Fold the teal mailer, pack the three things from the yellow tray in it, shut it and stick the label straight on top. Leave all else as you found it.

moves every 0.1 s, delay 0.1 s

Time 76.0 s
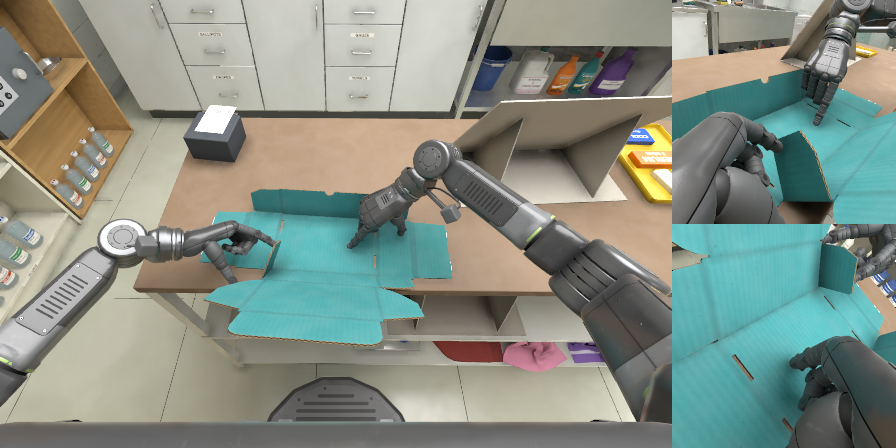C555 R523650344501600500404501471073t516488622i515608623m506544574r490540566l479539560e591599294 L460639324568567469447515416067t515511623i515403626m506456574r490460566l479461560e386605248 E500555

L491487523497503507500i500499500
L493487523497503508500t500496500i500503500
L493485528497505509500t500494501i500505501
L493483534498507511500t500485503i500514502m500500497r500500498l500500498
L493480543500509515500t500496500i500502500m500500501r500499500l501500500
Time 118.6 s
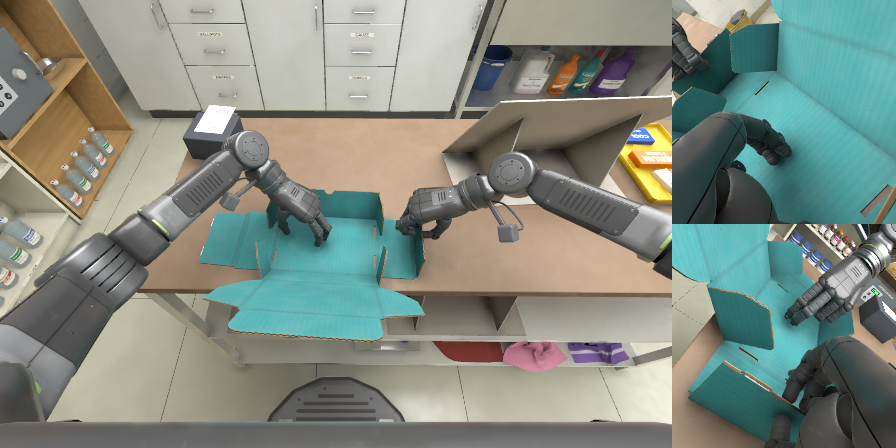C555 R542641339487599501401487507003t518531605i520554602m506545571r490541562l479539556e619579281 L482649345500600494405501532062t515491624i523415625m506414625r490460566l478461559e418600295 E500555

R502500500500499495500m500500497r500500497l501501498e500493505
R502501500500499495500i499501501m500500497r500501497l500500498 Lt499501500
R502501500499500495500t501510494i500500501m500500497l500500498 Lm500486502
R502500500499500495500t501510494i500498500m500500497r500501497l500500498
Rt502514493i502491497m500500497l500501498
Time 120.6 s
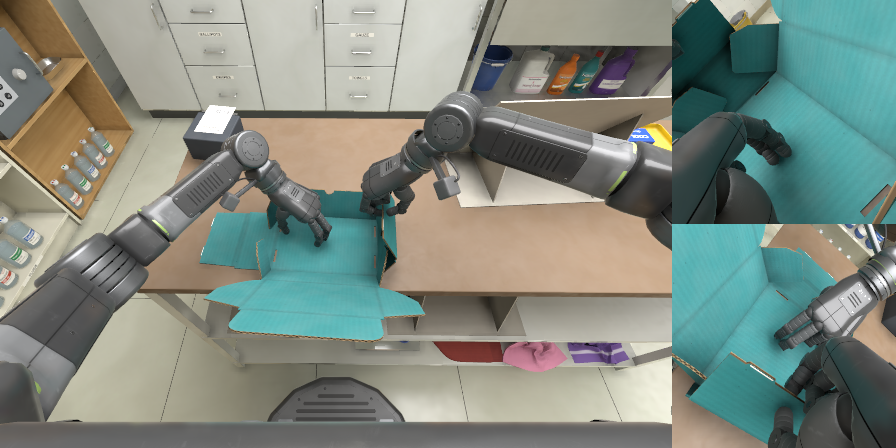C555 R523624341518598499402518506000t517538606i519553606m506545562r489543556l478542551e605568300 L482649345500600494405502532064t515493624i523415625m506414625r490460566l478461559e419600295 E500555

R482501501
Lt501498501
hold
R502501500
hold
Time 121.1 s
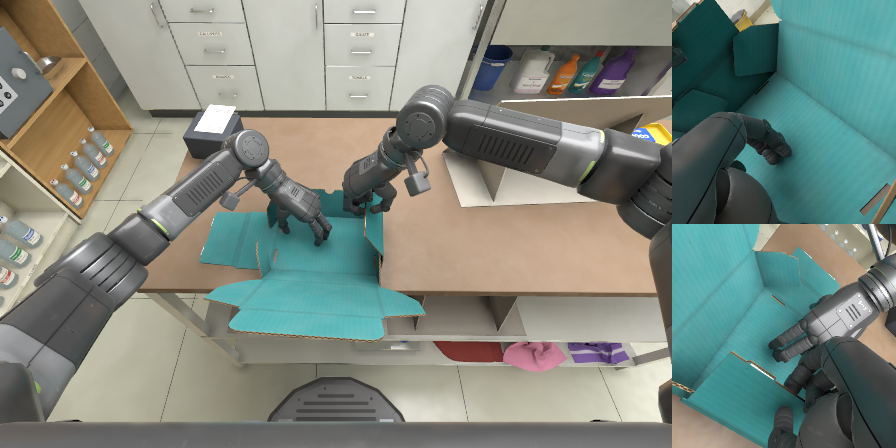C555 R517623341522597499403522507000t517538606i520553606m506545562r489543556l478542551e598567305 L482649345499600495405501532064t515492625i523415625m506413625r490460566l478461559e419599295 E500555

hold
Lt501498500
R503501500 Lm500488502
R514501499500500503500
R526501498500499507500
R535502498500499510500t503517490i503485488
R536504498500500511500
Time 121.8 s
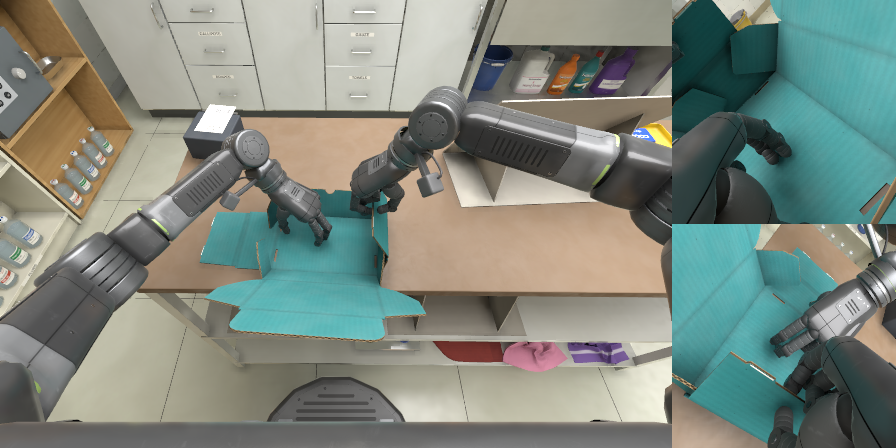C555 R522623341518598499402518507000t517538606i520553606m506545562r489543556l478542551e603567302 L482649345499600495405501532063t515492625i523415625m506413625r490460566l478461559e419599295 E500555

R535506498501500512500 Lt501498499m501489502
R534507498501500514500
R534510498501500514500
R532514498501500514500e521507471 Lt501499500
R530517498501500513500 Lt501500500
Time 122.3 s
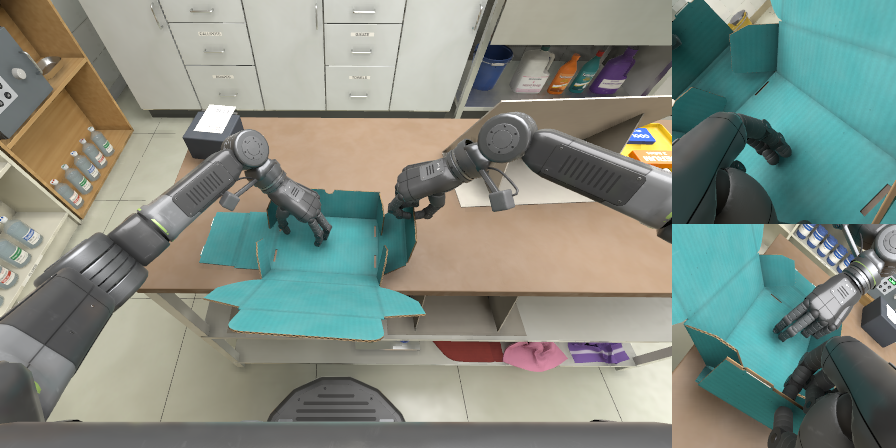C555 R538626340496600501400496507000t518539606i520553606m506545562r489543556l478542551e618572286 L482649345500600494405502532062t515491624i523415625m506414625r490460566l478461559e419600295 E500555

R527516498501500512500t502513492i502489492 Lt501500501m500490503
R514509499500500505500t501504498i501496498 Lt500501501
R501500500500500498500t500499500i500501500
R492495501499500494500 Lt500502500m500491502
R490494501499500494500
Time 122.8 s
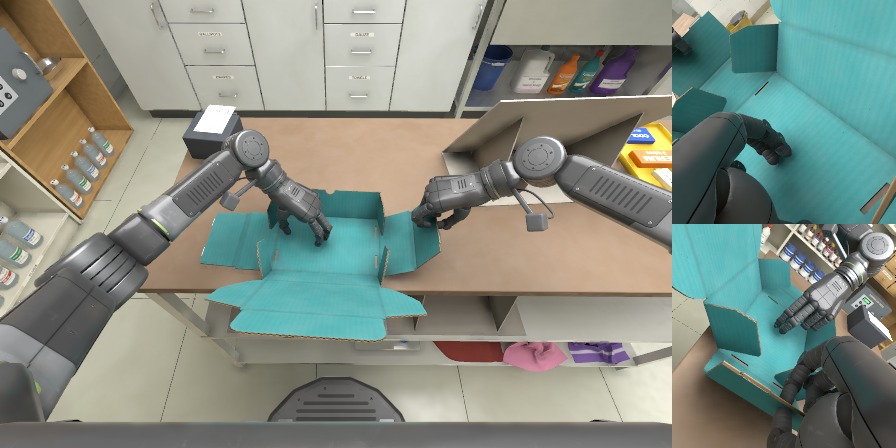C555 R547632339483598502402483506000t518537607i520553606m506545562r489543556l478542551e622575279 L482649345500600494405502532062t515490625i523415625m506413626r490460566l478461559e418600295 E500555

R488491501499500494500t500500499
R488484500500500493500t500498499i500502500 Lt500502500
R489469500500500493500t500491500i499510501m500499504r500499502l500499501 Lm500491502
R491458500499500494500i498510501m500499506r500498506l501498505 Lt500503500m500492502
R495468500t500495500m500500506r500499504l500499504
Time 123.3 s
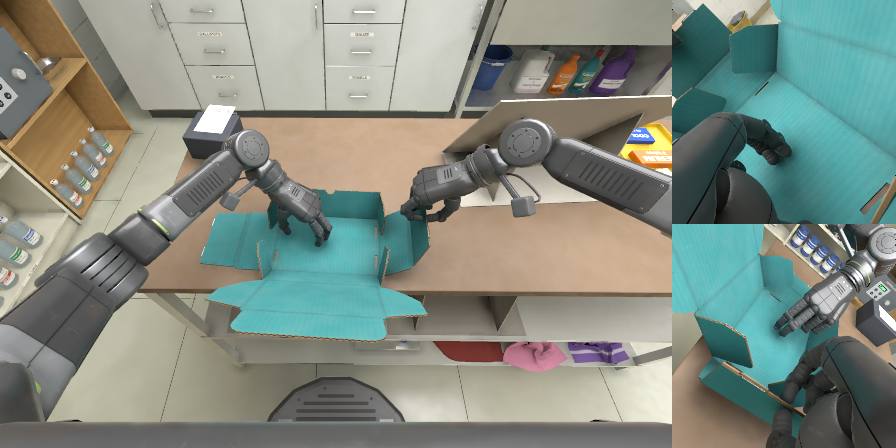C555 R542625339494600501400494507002t518534606i519557606m506545563r490542556l478541551e620571284 L482649345500600494405502532062t515491624i523415625m506413626r490460566l478461559e419600295 E500555

R498486500i499503501m500500506r501498504l500499503
Rm500500505r500499505l500500502
R499500500500500500500m500499504
R499500500m500500502l501500502 Lt499502500m501492501
Rm500500502r500500502 Lm501493501
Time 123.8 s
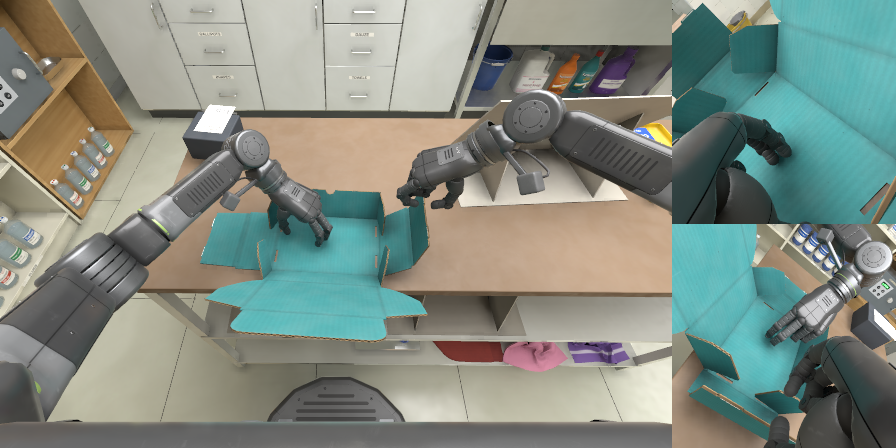C555 R541616339497600500400497507010t518529606i518565608m506544573r490540564l478540556e620567286 L482649345500600494405502532063t515492624i523415625m506414626r490460566l478461559e419600295 E500555

R489500507499497498500t499497500i499502500m500500501l500500502
R471502520496493494500l500500502e467497537 Lm501493502
R460508527494491492500t499497500i499503500
R463516525494492492500i500502500
R475525516496495494500
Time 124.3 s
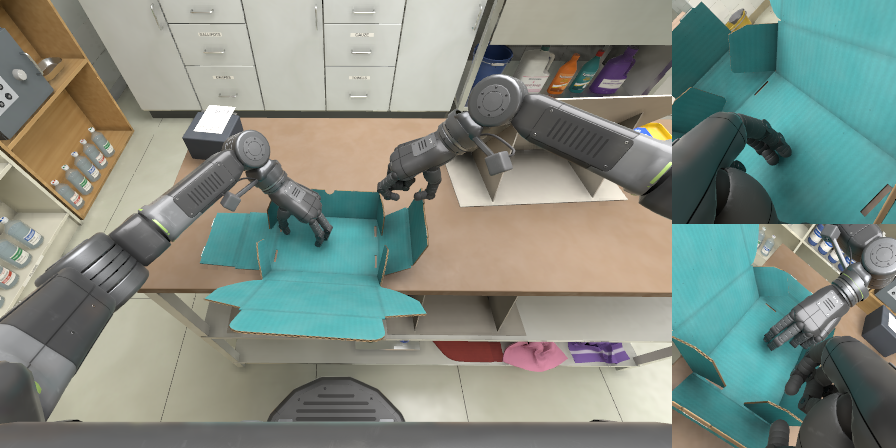C555 R532618346504600495400504499014t517526606i517567608m506544574r490540566l478540559e608567298 L482649345499600494405501532063t515492624i523415625m506414625r490460566l478461559e418600295 E500555

R490530507l501499500
R500533501 Lm500494502
R503534499 Lm500495502
R501527499i500499500 L498499496t499499500i500501500m500499501
R500517500t501505499i501495498m500500499r500501499l500500499 L498482496t500493500i500503500m500502500r500500499
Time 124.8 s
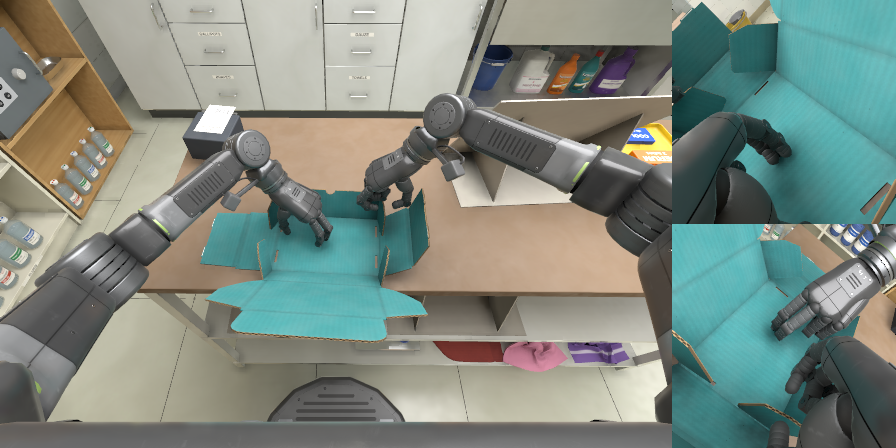C555 R526634350509599492401509494015t517526606i517568608m506544574r490540566l479539559e598574303 L482649345499600494405501532063t516492624i523415625m506413625r490460566l478461559e419600295 E500555

R500506500t501502500i500498500m500500501r500501500l500500501 L498463495499497500500t501483499i500508500m500508499r500500497l501500498
R500502498t500504501i500496501l500500501 L496451495499493497500t502472495i499514499m500515497
Rt500502501i500496501m500500501 L490454492499490494500t502473494i499515498m500515497r500500497l501499497
R500500498t500503500i500495500 L487460492499488490500t499509501i500498500m500499501r500500503l500500502
R499500499i501495500 L483470491500487489500m500494502r500500502l500500502
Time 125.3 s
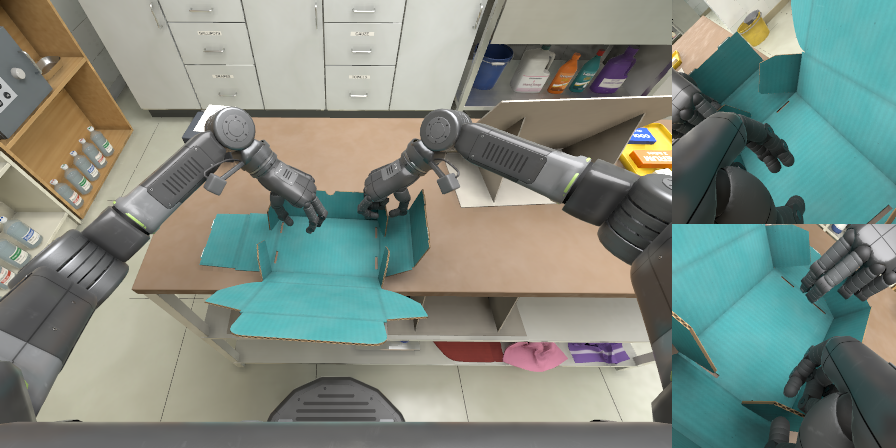C555 R526639349509599492401509494009t517530607i518564608m506544575r490541566l479539560e597577302 L480632342503600493403505524023t517466621i523429624m506426623r490460563l479460557e412597293 E500555

R499501500t500503500i500495500 L480479488503488491500i501493501m500494502
Ri500495500 L478487482507490493500t500505500i501501500m500502500r500500501l500500501
Rt500503500i500495500 L478493475512493494500t500499500
Rt500503500i501495500 L478496471516494496500t500497500i500504500m500505500e460498452
Rt500503500i501495500 L479498470518495497500t500491500m500502500
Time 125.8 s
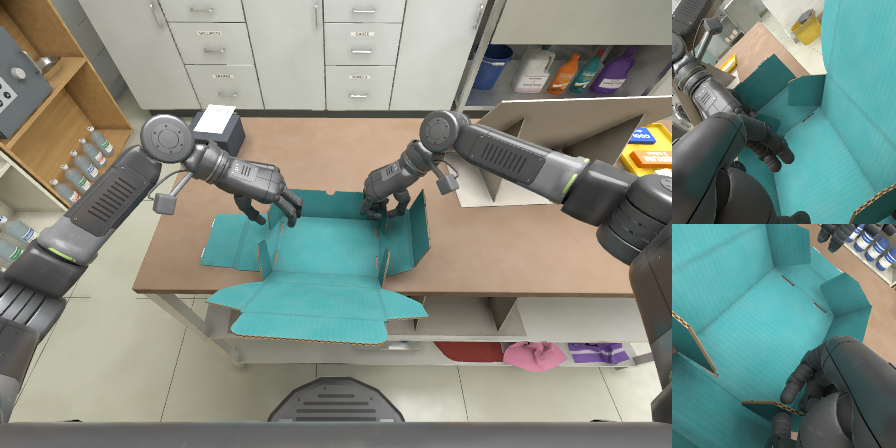C555 R526639349509599492401509494001t517534607i518556608m506544575r490541566l479539560e597577302 L471622335519598505402519507044t515483624i524424625m506423625r490460566l479461559e395599277 E500555

Rt501502498i501497498m500500499r500500499l500500499 L484502475516496498500t500499500i500501500m500501500
Rt501507495i501493494m500500497r500500497l500500498 L491508484510498499500t500498500i500501500m500502500
Rt502513492i502489491l501500497 L497515493504499500500t501491498i499506499m500507498r500500498l500500499
Rt502516490i503487490m500500497r500500497 L499522498t500499500i500502500m500502500r499500500l500501500
Rm500500497r500500497l501501497 L501522499500500500500t500498501i500504501m500504501
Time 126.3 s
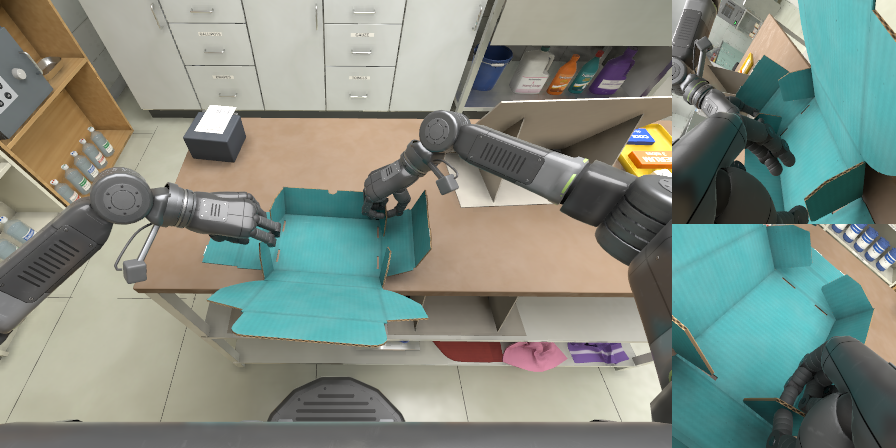C555 R526639350509599492401509494000t518537605i519551606m506544573r490540564l479539558e597577303 L464625326521594528402520505033t515476624i524428625m506428625r490460565l479461559e382597259 E500555

Rt502517490i503485490m500500497r500500497 L501515499t499500501i500503501m500503501r500500501l500500501
Rm500500497r500500497l500500498 L500507499t500497500i500505500m500504500
Rm500500497r500500497l500500498 L500503499t500495500i500506500m500505500
L501502499i500506500m500505500
Rm500500497r500501497l500501498 L501502499t500496500i500506500m500505500
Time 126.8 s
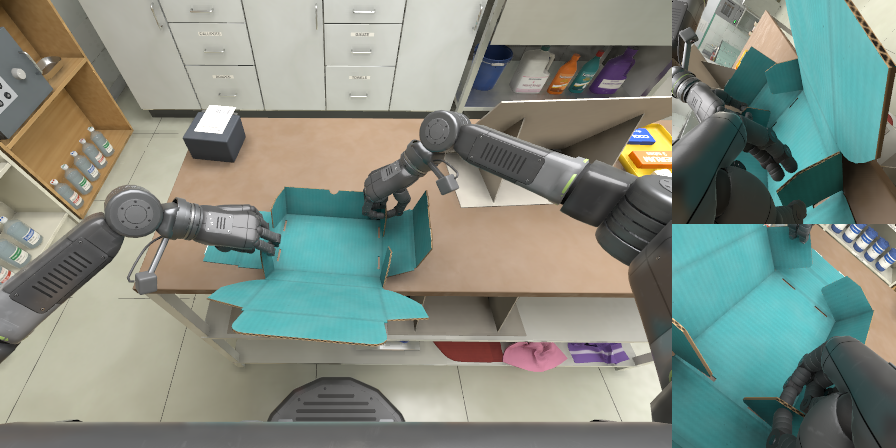C555 R526639350509599492401509494000t518537605i520551607m507545568r490540560l479539554e597577302 L464632326521594528402520505023t515472624i524434626m506434625r490460566l478461560e383599257 E500555

Lt500496500m500504500
Lt500496499i500503499m500502499
Rm500500497r500501499l500501499 Lt501488497i499507498m500506498r500500498l501500498
L500499499t500497500i500503500m500504500r500500501l501500500
Lt499499501r500500501
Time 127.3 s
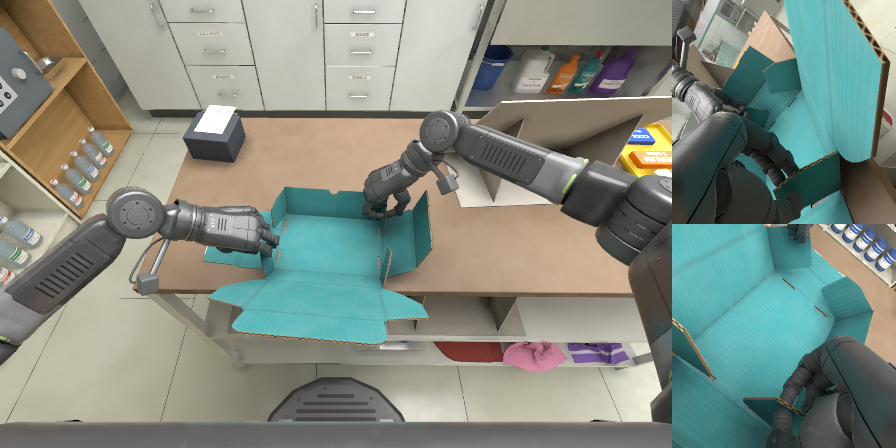C555 R526639350509599492401508494000t518537606i520551607m507545565r490541557l478541552e597577302 L464633326521594528402520505008t516465623i523442625m506441624r490460565l479461559e383599257 E500555

Rr499501499l500501499 L500500499t500495498i500502499m500502499r499500500l500500499
Lt502479491i498511495m499510495r500500497l500500498
Lt504469484i497517493m499515492l500500497
Lt503473487i497517493m499512494r500500497
Lr500500497l501499497
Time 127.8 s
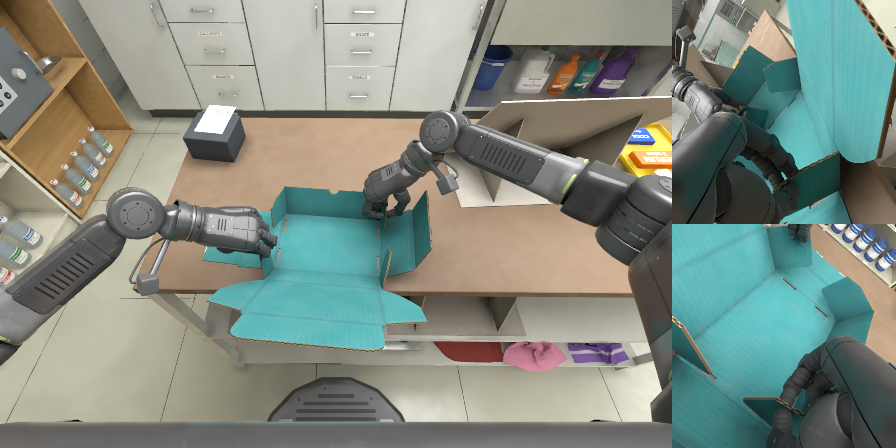C555 R526639350509599492401508494000t518537606i520551607m507545563r490543556l478542551e597577302 L464633326521594528402520505000t516458622i524445624m506447623r490460564l479461558e383599256 E500555

Lr500500497
Lt503474486r500500497l501499498
Lr500499497l500500498
hold
Lr500499498l500500498
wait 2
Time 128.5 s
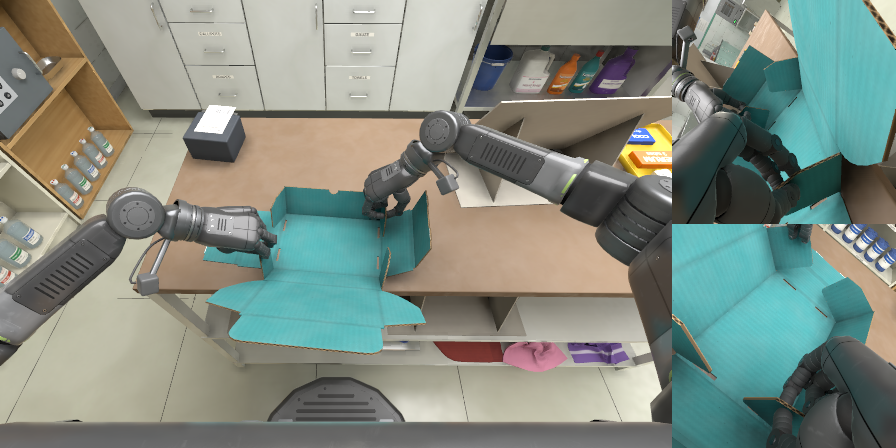C555 R526639350509599492401508494000t518537606i520551607m507545563r489543556l478542551e597577302 L464633326521594528402520505000t516458622i526445625m505447623r490459557l479460552e383599257 E500555

R501499499 Li494517492r499499499l500499499
L500499498
R502499498
R501499498 Lt504475487r500499499l500499499
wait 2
R501502492504501500500t501514492i503488492r500501500 L502499506494503498500t502481492i501512495m501508496
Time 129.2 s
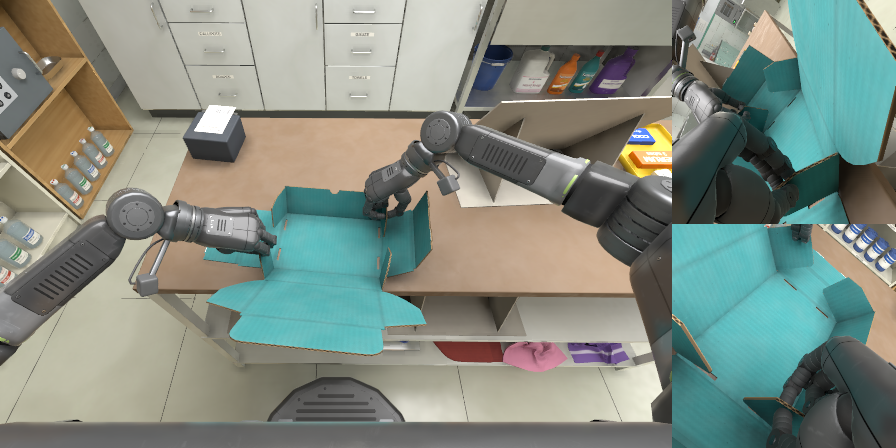C555 R526639349509599492401508494000t518537606i520551607m507545563r489543556l478542551e597577302 L464633326521594528402520505000t515458622i520445625m505447623r490457556l478458551e383599256 E500555

R500506486507503500500t501511494i502490494 L503500513488506497500t501486494i501510496m501506497
R499510484509502500500t500509495i502492495e517499489 L504501516485508496500t500490496i501508497m500504498
R497510487509500500500t500507496i501493496e511500492 L504503515485509497500t499492497i499507497m500503498
R497507492506500500500t499506497i501494497 L504504515485509497500t499494498i499506498m500502499
Rt499505498i500495497 L503505515485508497500t499496499i499505498
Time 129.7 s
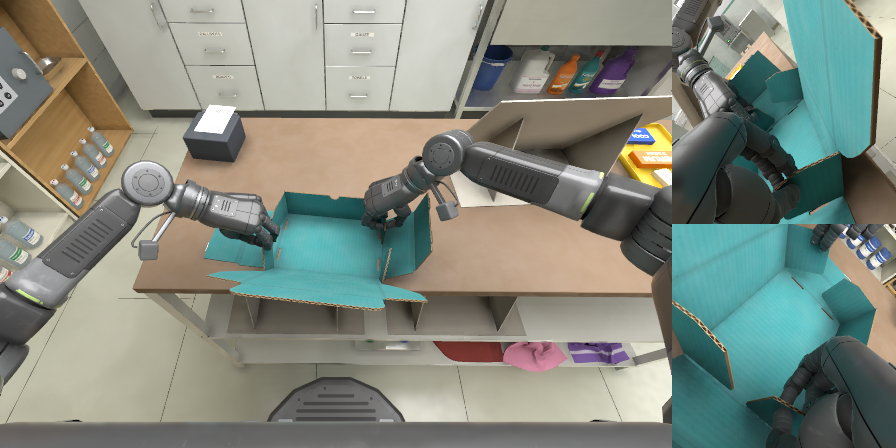C555 R526643345509600504400509498000t518537605i520551607m507545563r490543556l478542551e603577298 L465634331528596507404527510000t516459622i523445625m506446623r490457556l478458551e390601268 E500555

L502505513485508497500t498496499i499506498
Rt500505498i501496497 L502506512485508498500t498497499i499506498m500502499
Rt500504498 L502506511485508498500t498497499m500501499
L502507511485508498500i499506498
Rt500504499i501496498 L502509510486508498500t498498499
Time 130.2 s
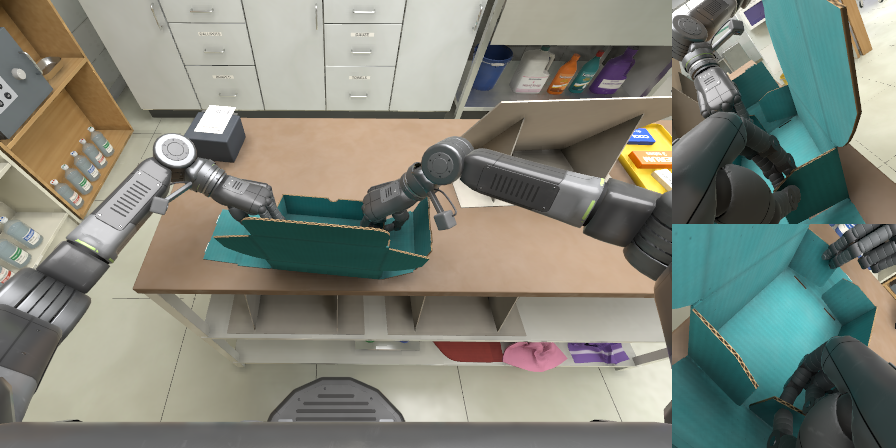C555 R525644344508599505400508498000t517536606i519551607m507545563r490543556l478542551e604578297 L467636337532592476408536515000t516460623i523444625m507446623r490457556l478458551e404601284 E500555

Ri501497498 L502510509487508498500m500501500
L501510505491506499500i499506498
L500510501496503500500
R500499499
Rt500503499
